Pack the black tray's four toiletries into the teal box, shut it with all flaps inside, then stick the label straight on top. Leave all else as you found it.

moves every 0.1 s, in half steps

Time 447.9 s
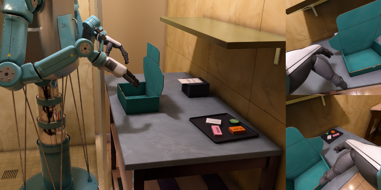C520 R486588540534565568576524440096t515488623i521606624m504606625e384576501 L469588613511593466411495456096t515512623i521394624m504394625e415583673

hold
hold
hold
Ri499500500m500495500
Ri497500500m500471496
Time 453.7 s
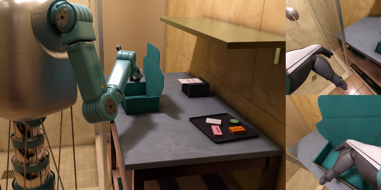C520 R485602577453565560587524543071t515488623i515604624m506544574e467595473 L412602594536593496502495400096t515511623i521395624m504394625e334597572

R525504442504514497500t500511501 Lt500489501i500511501m500512500
R534506421506518497500t500506501i500496500 Lt500487500i500513500m500512500
R540504408506522497500i500498500 Lt500488500i500511500m500512500
R541504402506524497500t500500499 Lt500488500i500511500m500512500
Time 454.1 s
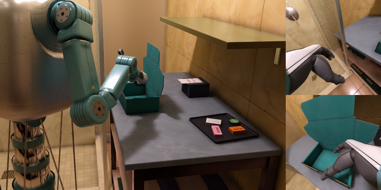C520 R492602562462563568592521532057t515497626i515595625m506544574e460590457 L412602594536593496502495400072t515497624i521410625m504409625e334597572

R543506401505526495500t500500499 Lt500486500i500512500m500512500
R546508405505524495500t500503499 Lt500487500i500511500m500512500
R551510415505522495500t500503501i500496501m500500499 Lt500489500i500512500m500512500
R561516425504520497500t500501500i499500500m501500500 Lt500491500i500511500m500512500
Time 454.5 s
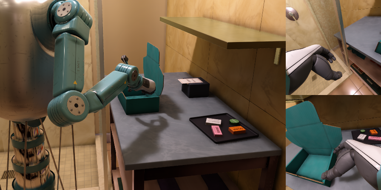C520 R503604542477561576597517516054t516499625i515593626m506544574e448582442 L412602594536593496502495400042t515481624i521425626m504425625e334597572

R571522440501518496500i500501500 Lt500492500i500506500m500505500
R581526455499516496500 Lt500498500i500504500m500504500
R591530468497514496500m499500500 Li500501500m500501500
R598532477497512494500m499500500 Lt500497499i500504499m500503499
